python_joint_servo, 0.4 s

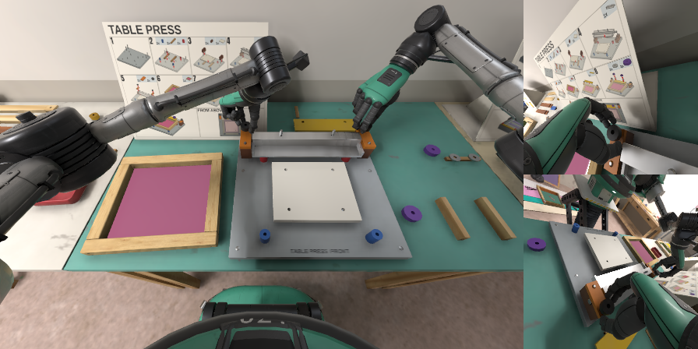R joints 85 36 -64 46 104 -111 -111, 557 -286 91, 0 0 -100, -58 82 0, 31, tips 15 23 124, 24 70 126, 6 70 125, -10 40 66, -21 39 60. L joints 81 18 -74 92 36 -111 100, 554 44 92, 0 1 -100, -77 -64 0, 31, tips 15 -23 124, 24 -70 126, 6 -70 125, -10 -41 66, -22 -39 59. Torso joints 222. Base. Head 0 46. Camera 144 0 440, 57 0 -82, 0 -100 0
right.servo_j([1.484, 0.631, -1.124, 0.800, 1.821, -1.931, -1.939])
right.gripper.move(0.031)
right.move_thumb(0.015, 0.023, 0.124)
right.move_index(0.024, 0.070, 0.126)
right.move_middle(0.006, 0.070, 0.125)
right.move_ring(-0.010, 0.040, 0.066)
right.move_little(-0.021, 0.039, 0.060)
left.servo_j([1.409, 0.309, -1.296, 1.602, 0.629, -1.930, 1.746])
left.gripper.move(0.031)
left.move_thumb(0.015, -0.023, 0.124)
left.move_index(0.024, -0.070, 0.126)
left.move_middle(0.006, -0.070, 0.125)
left.move_ring(-0.010, -0.041, 0.066)
left.move_little(-0.022, -0.039, 0.059)
torso.move(0.222)
base.move(0.000, 0.000, 0.000)
head.move(0.001, 0.808)

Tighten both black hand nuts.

right.servo_j([1.487, 0.626, -1.126, 0.790, 1.819, -1.937, -1.950])
right.gripper.move(0.020)
right.move_thumb(0.015, 0.032, 0.123)
right.move_index(0.024, 0.063, 0.125)
right.move_middle(0.006, 0.064, 0.124)
right.move_ring(-0.010, 0.040, 0.065)
right.move_little(-0.022, 0.039, 0.059)
left.servo_j([1.409, 0.308, -1.296, 1.601, 0.629, -1.931, 1.745])
left.gripper.move(0.009)
left.move_thumb(0.015, -0.029, 0.124)
left.move_index(0.024, -0.066, 0.126)
left.move_middle(0.006, -0.063, 0.125)
left.move_little(-0.021, -0.039, 0.059)
